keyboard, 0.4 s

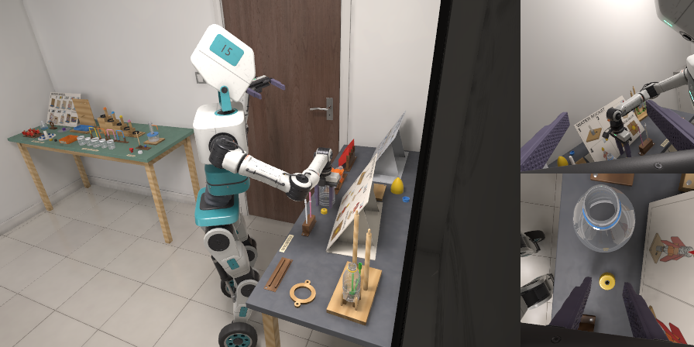R 218 939 1411, 0 100 0, 90 0 -43, 52. L 13 472 1737, 50 10 -86, -86 12 -49, 128. Base. Camera 987, -4 47 88, 100 9 0

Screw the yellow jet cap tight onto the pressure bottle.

R> f28
